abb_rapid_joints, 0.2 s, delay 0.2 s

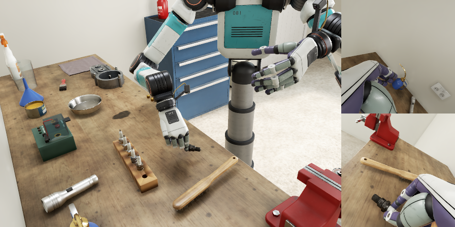R joints 15 40 -22 111 49 -69 4, 461 -182 59, -9 9 -99, 87 49 -3, 0, tips 25 35 125, 21 55 121, 6 30 89, -8 25 78, -18 28 74. L joints 36 27 -19 116 66 -64 78, 519 19 368, -6 -97 -23, -98 2 19, 93, tips 15 10 122, 21 -103 119, 4 -105 123, -13 -106 119, -28 -101 98. Torso joints 548. Camera 1174 -22 621, -83 -23 -51, -22 97 -7
T_ROB_R: MoveAbsJ [14.7,40.4,-22.5,111.3,48.8,-69.1,4.3], vmax, fine, tool0;
T_ROB_R: g_MoveTo 0.0;
T_ROB_R: Set_thumb [24.6,34.6,124.9];
T_ROB_R: Set_index [21.1,55.3,121.2];
T_ROB_R: Set_middle [5.8,29.7,88.6];
T_ROB_R: Set_ring [-8.2,25.5,78.4];
T_ROB_R: Set_little [-18.4,28.3,74.2];
T_ROB_L: MoveAbsJ [36.2,27.4,-18.6,115.7,66.3,-64.0,78.2], vmax, fine, tool0;
T_ROB_L: g_MoveTo 93.1;
T_ROB_L: Set_thumb [15.0,9.7,122.0];
T_ROB_L: Set_index [21.3,-103.4,119.1];
T_ROB_L: Set_middle [4.0,-104.9,122.9];
T_ROB_L: Set_ring [-12.6,-105.6,119.4];
T_ROB_L: Set_little [-28.4,-101.5,98.4];
Set_torso [548.2];

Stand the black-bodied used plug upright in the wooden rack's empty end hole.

T_ROB_R: MoveAbsJ [26.2,39.1,-32.4,111.4,29.5,-78.9,3.9], vmax, fine, tool0;
T_ROB_R: Set_thumb [23.8,46.6,120.8];
T_ROB_R: Set_index [20.1,48.5,119.3];
T_ROB_R: Set_middle [5.8,29.5,89.4];
T_ROB_R: Set_ring [-8.8,25.4,77.8];
T_ROB_R: Set_little [-16.0,28.7,74.0];
T_ROB_L: MoveAbsJ [36.1,27.5,-18.5,115.8,66.2,-64.0,78.3], vmax, fine, tool0;
